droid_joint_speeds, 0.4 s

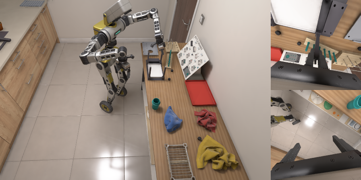R joints 112 68 -93 97 -80 106 -47, 420 -370 282, 0 0 -100, 97 -23 0, 110. L joints 111 36 -120 99 84 -72 95, 517 206 158, 29 18 -94, -54 84 0, 13. Torso joints 467. Base. Camera 1000 -1190 1238, -32 57 -76, 85 52 3

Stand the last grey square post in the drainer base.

[0.00, 0.00, 0.00, 0.00, 0.00, 0.00, 0.00, 0.00, -0.04, 0.00, -0.02, 0.00, -0.04, 0.04, 0.02, 1.00, 0.000, 0.000, 0.000, 0.000]
